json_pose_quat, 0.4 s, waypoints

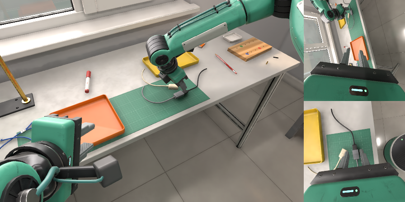R 383 -634 66, -38 -32 -87, -64 77 0, 34. L 556 -225 269, 0 -78 -63, 2 63 -78, 28. Camera 403 -27 588, 10 -69 -72, -99 -14 -1
{"right": {"position": [0.383, -0.634, 0.066], "rotation": [0.238, 0.328, -0.910, 0.087], "gripper": 0.034}, "left": {"position": [0.556, -0.225, 0.269], "rotation": [0.003, 0.009, 0.902, -0.431], "gripper": 0.028}}

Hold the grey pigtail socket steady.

{"right": {"position": [0.384, -0.633, 0.034]}}
